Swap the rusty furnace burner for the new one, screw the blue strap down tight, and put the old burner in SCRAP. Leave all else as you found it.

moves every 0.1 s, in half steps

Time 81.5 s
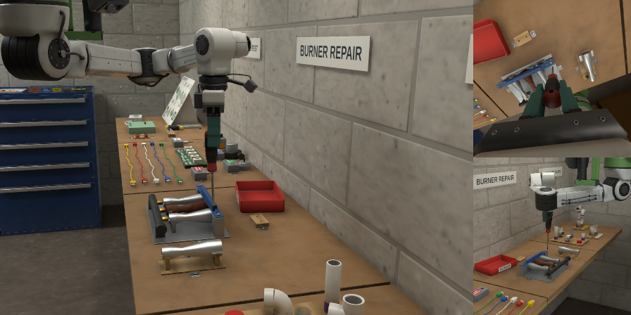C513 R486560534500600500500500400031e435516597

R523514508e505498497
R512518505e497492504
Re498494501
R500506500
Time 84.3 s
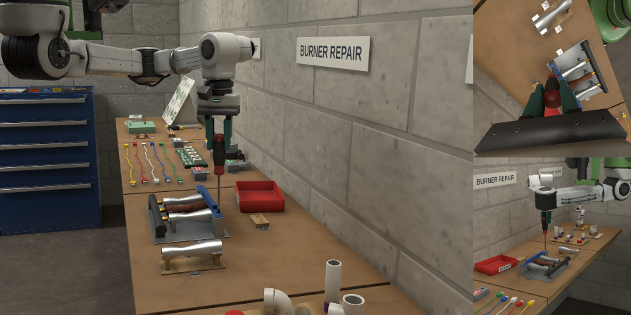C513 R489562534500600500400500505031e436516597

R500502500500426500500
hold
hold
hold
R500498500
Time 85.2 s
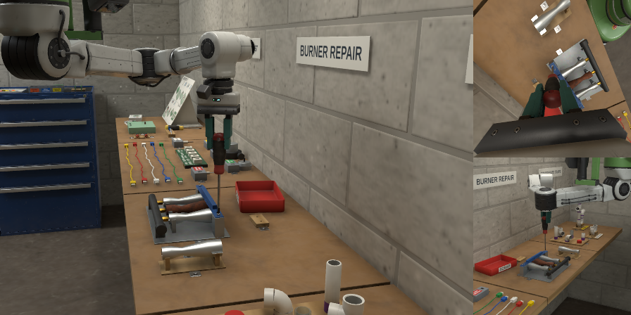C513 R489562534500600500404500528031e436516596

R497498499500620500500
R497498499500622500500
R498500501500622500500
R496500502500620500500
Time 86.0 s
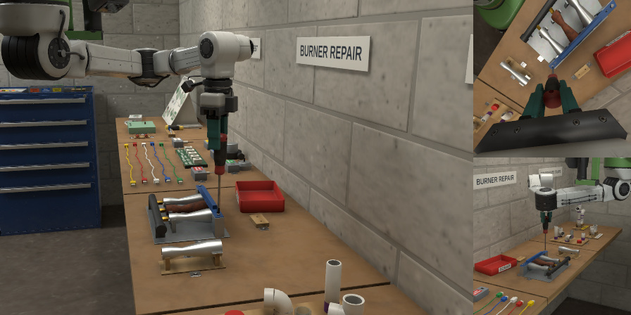C513 R488562535500600500547500588031e436517597

R499500503500622500500
R501500502500620500500
R501498502500620500500
R501498502500622500500
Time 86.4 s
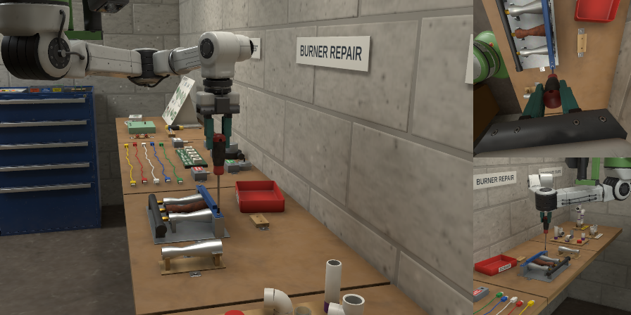C513 R488562535500600500598500520031e435517597

R503498501500622500500
R503498501500622500500
R502500499499622498500
R502500499499622498500
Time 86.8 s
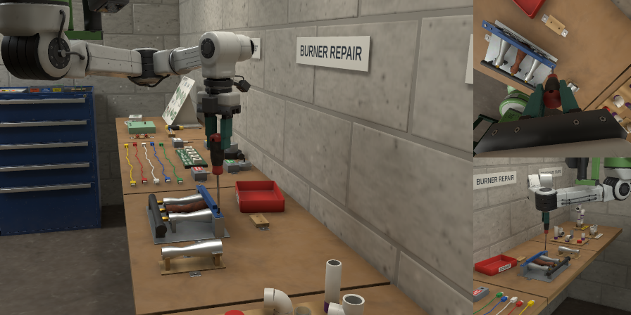C513 R489562535500600500577500436031e435516597

R502498499500620500500
R502498499500620500500
R502500499500614500500
R502504499500572500500
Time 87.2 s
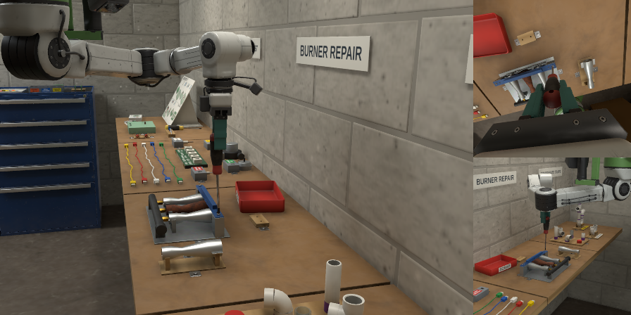C513 R489562535500600500505500400031e436516597

R499508498500520500500e500498500
R498506501500456500500e498496501
R498504501500406500500
R498504501500382500500
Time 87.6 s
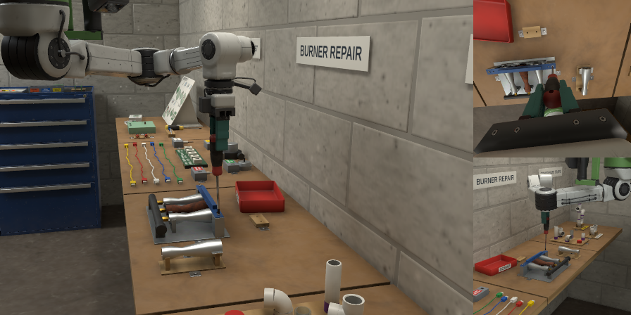C513 R489562535500600500543500410031e436516597

R498504501500376500500e496500502
R498504501500376500500e494490506
R497504499500376500500
R497504499502376499500
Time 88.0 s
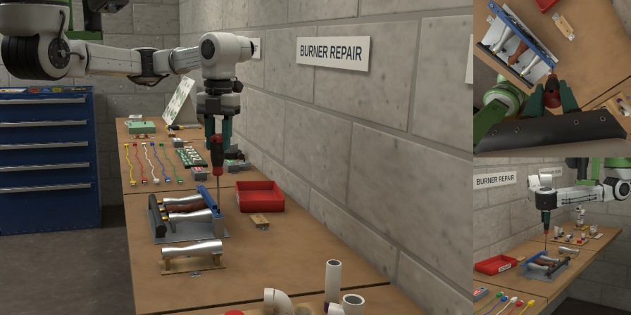C513 R488562535500600500594500466031e435516597

R497504499500376500500e499510498
R499504498500376500500e500496500
R499504498500376500500e500494500
R498504496502376499500
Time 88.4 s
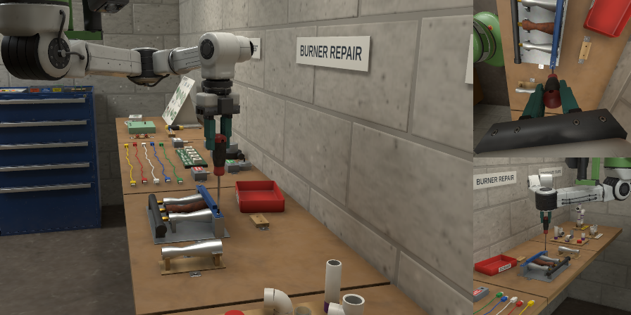C513 R488562535500600499586501552031e435516597

R498504496502376499500e500508500
R501504497500378500500
R502504499500378500500e502496499
R501504497500376500500e504488498
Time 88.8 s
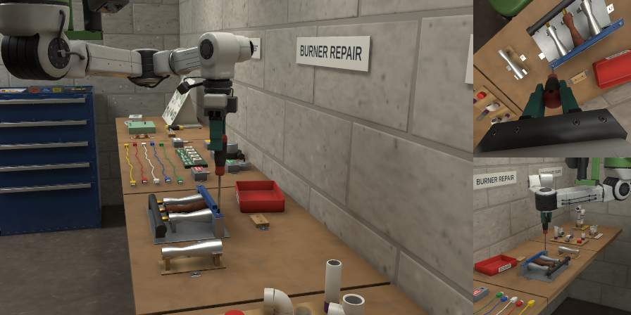C513 R488562534500600500515500599031e436517597

R501504497500376500500
R502504499500376500500e504506495
R502504499500376500500
R502504499500376500500e502498499
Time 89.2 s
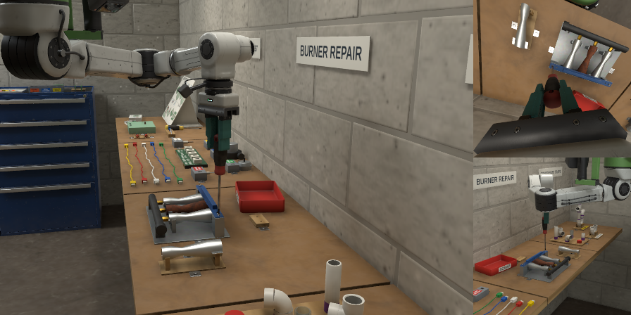C513 R488562534500600500424500565031e436517596

R503504501500376500500e499488503
R501504502500376500500
R501504502500384500500
R500504500500426500500
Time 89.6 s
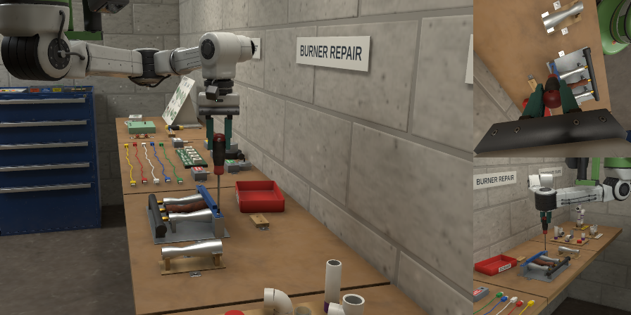C513 R489562534500600500401500489031e436517596

R500504500500470500500
hold
hold
R500500500
R500496500500506500500
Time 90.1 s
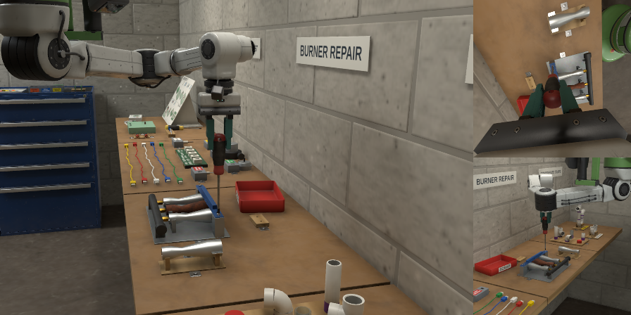C513 R489562534500600500401500483031e436517596

R499494498500548500500e499486503
R497496499500594500500e500498500
R497498499500616500500
R497500499500620500500
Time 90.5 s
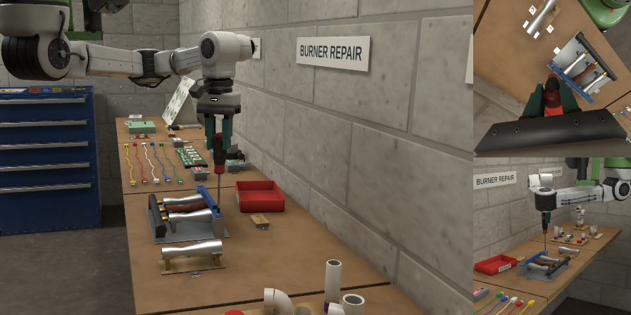C513 R489562534500600500412500548031e436517596

R497498499500622500500
R496498502500622500500e498492501
R496498502500620500500
R496500502500620500500
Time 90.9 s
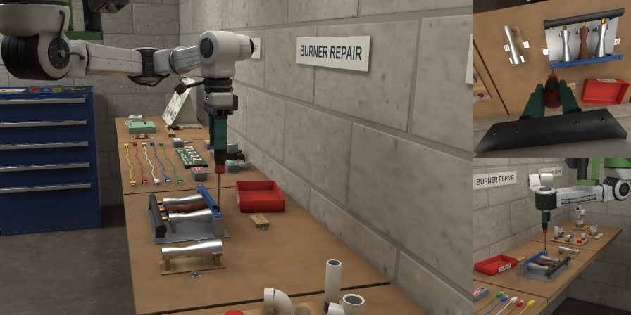C513 R488562534500600500482500598031e436516597

R498500501500622500500
R499498503500622500500
R499498503500622500500
R501500502500622500500
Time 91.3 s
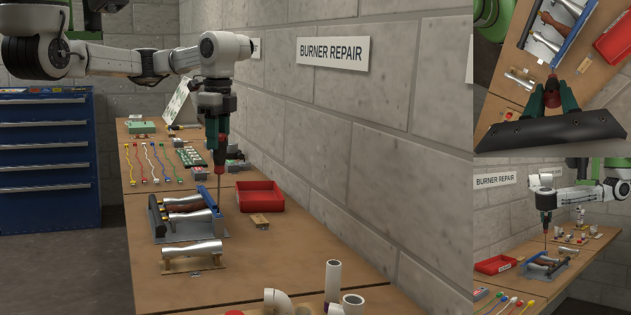C513 R488562535499600500565500576031e435516597

R501500502500622500500
R501500502499620498500
R501498502499620498500
R503498501500622500500
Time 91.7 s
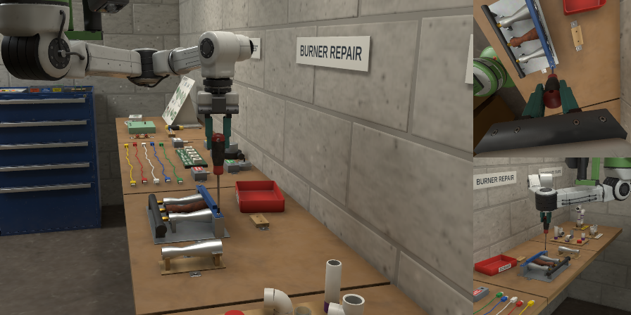C513 R488562535500600500600500498031e435517597

R503498501502622499500
R502500499500622500500
R502500499500622500500
R502500499500622500500
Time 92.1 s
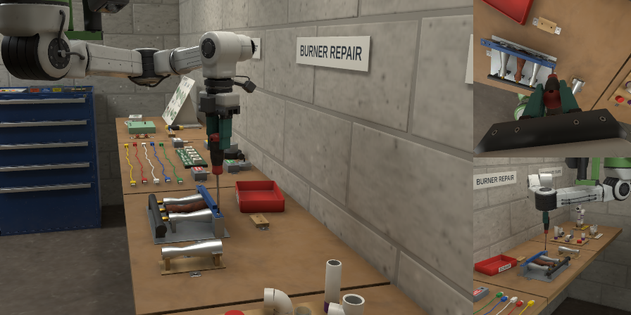C513 R489562535500600500561501421031e436516597

R502498499499620498500
R502498499499612498500
R500504500500572500500
R500508500500520500500
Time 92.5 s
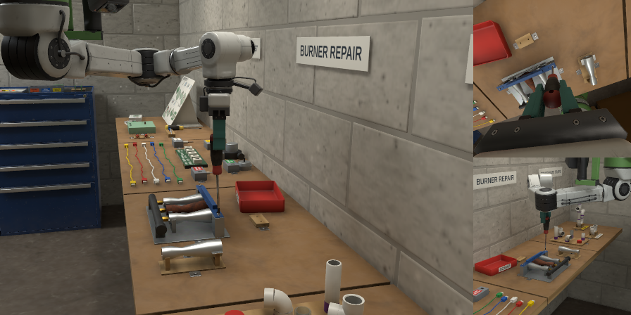C513 R489562535500600500501500400031e436517597

R500506500500456500500e498500501
R498506501500406500500
R498504501500382500500e496500502
R498504501500378500500e498496501
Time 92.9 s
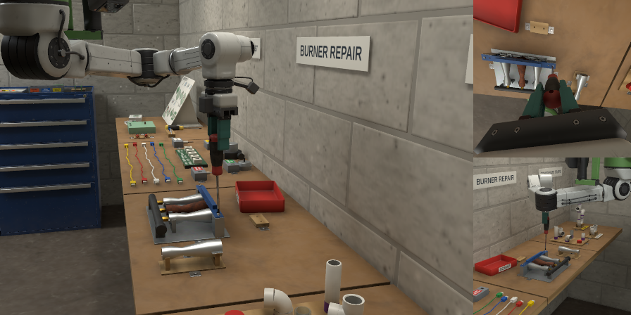C513 R489562535500600500562500422031e435517597

R497504499500376500500
R497504499500376500500e496504502
R497504499500378500500
R497504499500378500500e498496501
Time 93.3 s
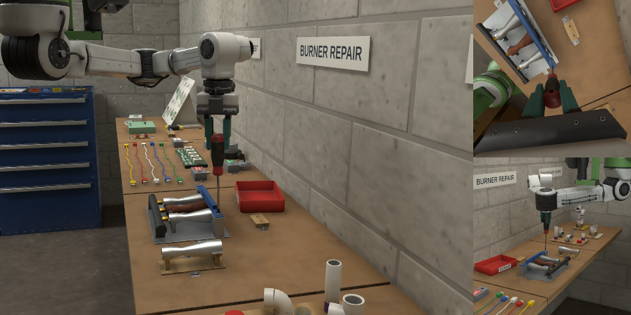C513 R488562535500600500600500499031e435517597

R499504498500378500500
R499504498500376500500e500498500
R500504496501376502500
R500504496503378501500
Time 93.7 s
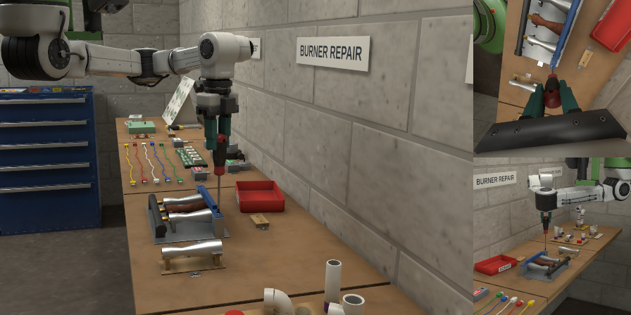C513 R488562535500600499572501570031e435516597

R500504496502378499500e504500498
R499504498500376500500e500492500
R500504500500376500500
R502504499500378500500e500504500
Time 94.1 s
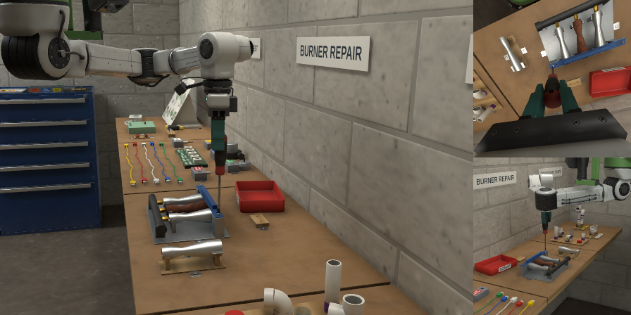C513 R488562534500600500491500600031e436516597

R502504499500378500500
R502504499500376500500e502498499
R502504499501376502500e501492502
R502504499500378500500
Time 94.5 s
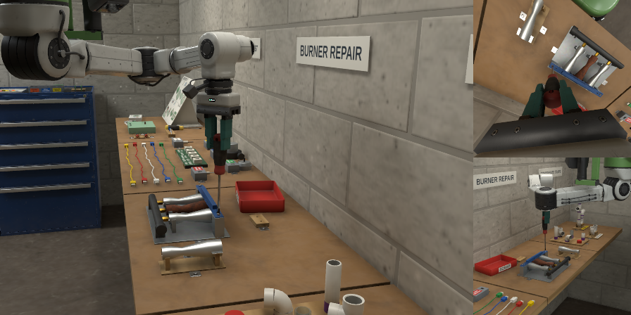C513 R489562534500600500411500547031e436516597

R502504499500378500500e500506500
R503504501500386500500
R503504501500426500500
R500504500500470500500
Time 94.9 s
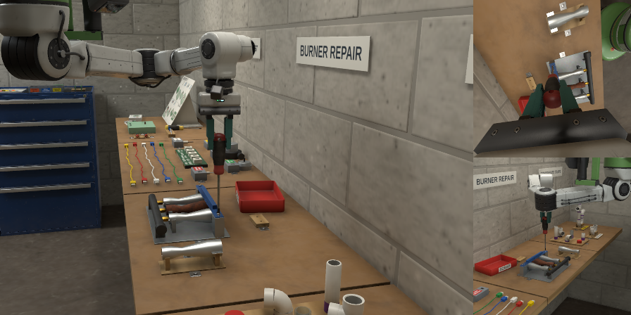C513 R489562534500600500401500484031e436517596

hold
hold
R500500500
R500496500500508500500
R499494498500550500500
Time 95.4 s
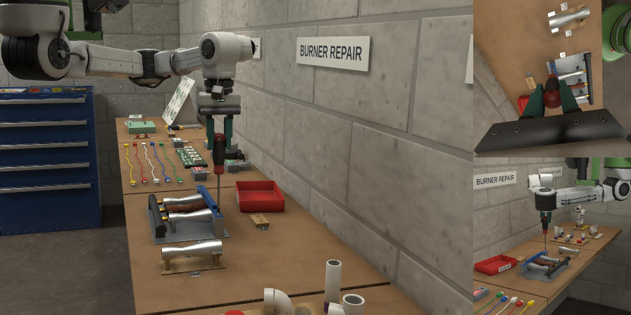C513 R489562534500600500401500485031e436517596

R497496499500594500500e497486504
R497498499500616500500e498500501
R497498499500620500500
R497500499500622500500
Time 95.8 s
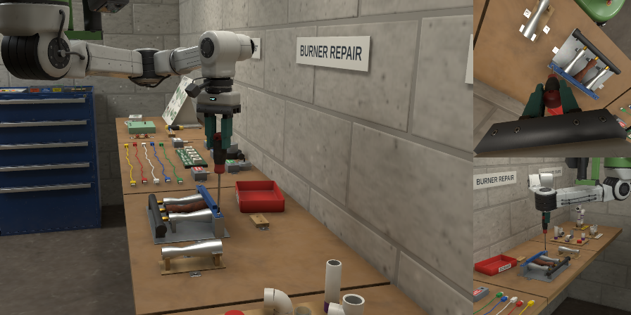C513 R489562534500600500418500558031e436517596

R496500502500622500500
R496498502500620500500e496488505
R498498501500620500500
R498498501500622500500e498506501
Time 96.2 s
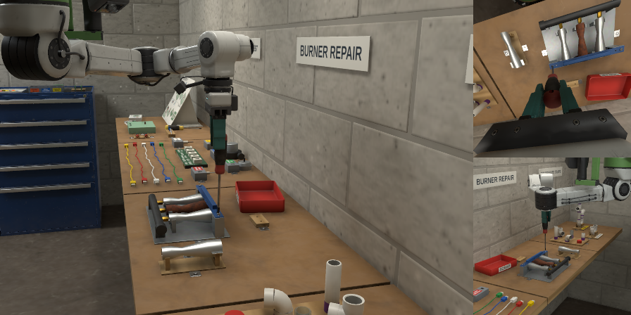C513 R488562534500600500482500598031e436516597

R499500503500622500500
R499500503502622499500
R499498503502620499500
R501498502500620500500
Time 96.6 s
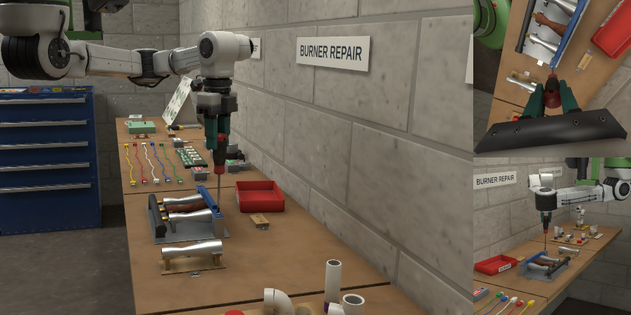C513 R488562535500600500573500568031e435517597

R501498502500622500500
R501500502500622500500
R501500502500622500500
R503500501500622500500
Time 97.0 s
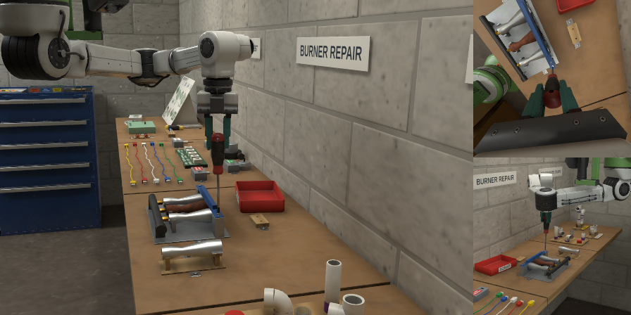C513 R488562535500600500599500486031e435517597

R503498501500622500500
R502498499499620498500
R502498499499620498500
R504500498500622500500
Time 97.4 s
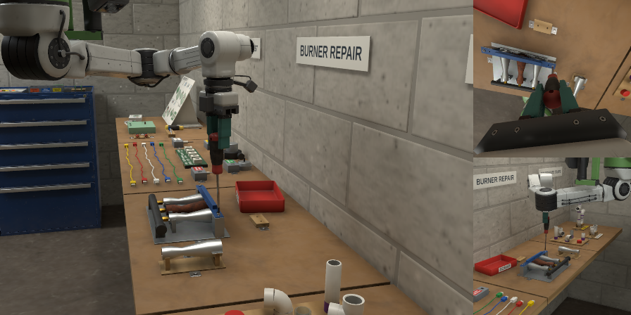C513 R489562535500600500561500421031e435517597

R504500498500614500500
R501504497500572500500
R500508500500520500500
R498508501500456500500
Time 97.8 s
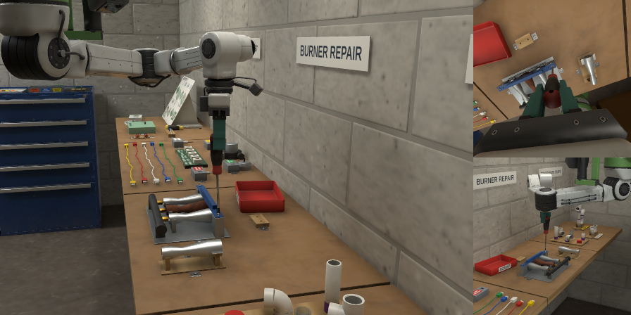C513 R489562535500600500502500400031e436517596

R498504501500406500500e494494506
R498504501500382500500e494490506
R498504501500376500500
R497504499500376500500e499508498
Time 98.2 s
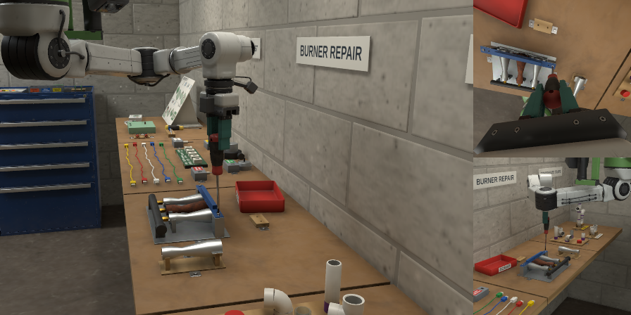C513 R489562535500600500570500429031e435516597

R497504499500376500500
R497504499500376500500e496502502
R497504499500376500500e496490505
R497504499500376500500
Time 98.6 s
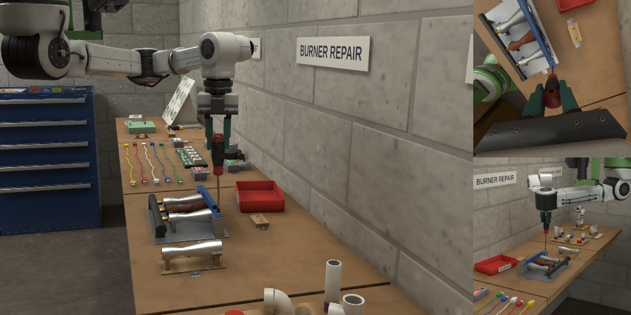C513 R488562535500600499600500510031e435516597

R498504496500376500500
R498504496500376500500e501512497
R500504496500378500500e502494499
R501504497500378500500e504490498
